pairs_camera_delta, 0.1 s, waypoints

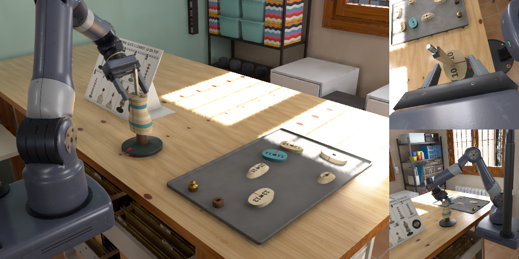R -189 -117 1308, 49 87 -9, -69 32 -64, 70. Base. Camera 647, -3 -90 -43

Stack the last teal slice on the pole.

position x=-20 y=-36 z=+3 rotation rx=+0.5 ry=-0.3 rz=+0.6 | base forward=+0 left=+0 turn_left=+0.0
